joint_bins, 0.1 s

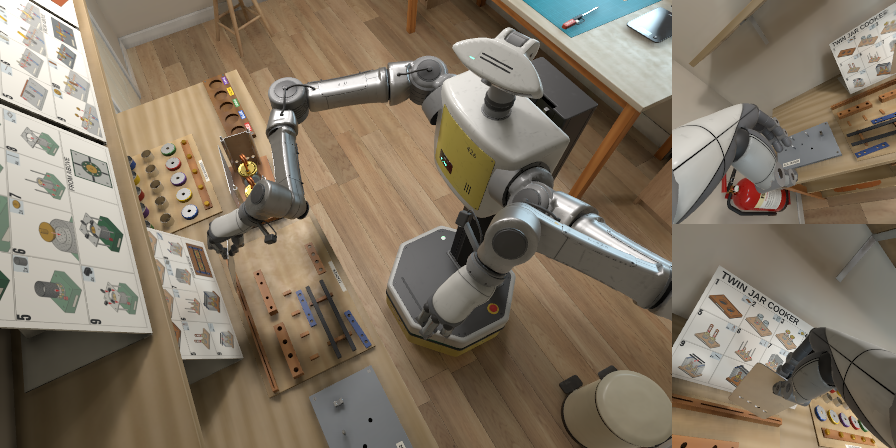R joints 83 39 -76 97 38 -86 93, 775 -76 1080, 23 -5 -97, 94 -25 24, 0, tips 17 41 134, 25 56 136, 7 56 133, -11 44 63. L joints 47 115 -8 144 100 -82 75, 426 361 1255, 0 0 -100, -96 -26 0, 35, tips 14 -25 134, 26 -77 136, 7 -77 135, -11 -43 71. Torso joints 725. Base. Camera 659 554 2061, -15 -50 -85, -90 42 -8

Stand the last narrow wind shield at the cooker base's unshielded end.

128 127 129 130 130 114 138 0 128 128 128 128 128 128 128 128 128 128 128 128 128 128 128 128 128 128 128 86 128 128 128 128 128 128 128 128 128 128 128 128 128 128 128 128
